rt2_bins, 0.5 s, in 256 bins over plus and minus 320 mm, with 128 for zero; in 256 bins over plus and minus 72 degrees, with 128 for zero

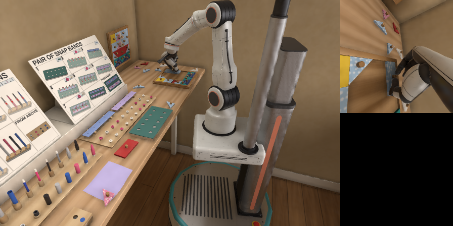R 348 -508 25, -35 -32 -88, 60 -79 5, 5, tips 24 47 155, 25 84 157, 9 62 99, -14 58 88, -30 56 79. Base. Camera 192 991 640, 10 -84 -54, -99 -12 0

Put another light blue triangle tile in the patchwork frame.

0 132 128 137 129 126 128 247 128 128 128 128 128 128 128 128 129 128 128 130 128 128 129 128 128 128
